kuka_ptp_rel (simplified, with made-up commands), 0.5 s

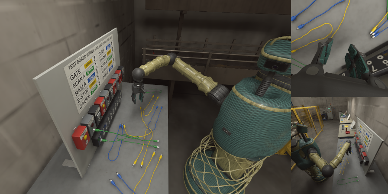R joints 145 74 45 111 -78 -94 120, 618 -508 159, 1 -6 -100, 100 2 1, 47. Torso joints 487. Base. Camera 969 321 831, -37 -72 -58, -90 44 2

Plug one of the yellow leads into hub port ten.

PTP_REL {A1 3.50, A2 12.33, A3 -2.67, A4 5.24, A5 -8.42, A6 -4.70, A7 -1.16}
GRIP(67.3)
SET_base({forward 0.1, left 0.0, turn_left 0.05})
